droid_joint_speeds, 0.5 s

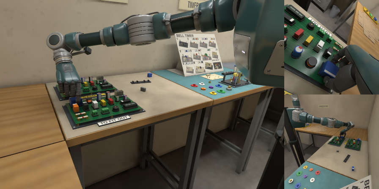R joints 75 12 -82 26 110 -101 -124, 608 -99 888, -1 1 -100, -75 66 2, 18, tips 15 25 123, 16 73 125, 6 45 63, -10 43 56, -22 41 51. Torso joints 731. Base. Camera 204 437 1178, 23 -90 -38, -96 -27 5

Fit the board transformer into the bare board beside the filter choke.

[0.14, 0.56, 0.04, 1.13, 0.22, 0.04, 0.64, 0.66, 0.000, -0.024, 0.001, -0.002, 0.015, 0.002, 0.000, -0.004, 0.018, 0.000, -0.004, 0.014, 0.001, -0.004, 0.013, 0.001, 0.000, 0.000, 0.000]
